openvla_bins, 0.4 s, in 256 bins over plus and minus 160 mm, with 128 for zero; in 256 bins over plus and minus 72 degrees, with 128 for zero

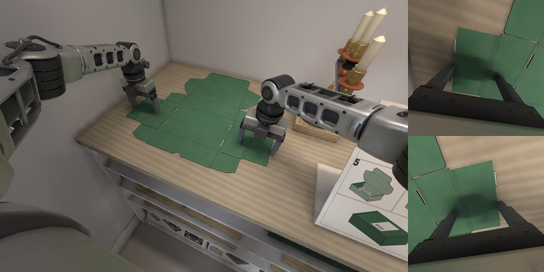R 167 29 594, -3 66 75, 90 34 -27, 96. L -225 -109 719, 3 68 73, 90 29 -31, 97. Base. Head 24 48. Camera 475, 0 -67 -74

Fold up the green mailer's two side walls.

122 110 112 128 128 128 220 134 114 108 128 128 128 223 128 128 128 128 128
